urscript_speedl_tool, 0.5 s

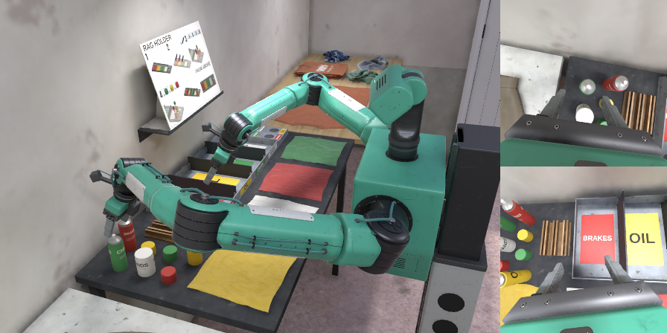R -158 749 1356, -49 87 9, 18 0 98, 80. L -408 749 1069, -39 91 14, 35 1 94, 70. Base. Camera 922, -1 47 88, 100 3 0

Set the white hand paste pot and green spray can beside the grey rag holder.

speedl(in_tool([-0.006, -0.026, -0.009, 0.02, 0.02, -0.03]), a=5) # right
rq_move(69) # right
speedl(in_tool([0.027, 0.017, 0.061, 0.01, 0.00, 0.00]), a=5) # left
rq_move(93) # left
set_base([0.000, 0.000, 0.000])
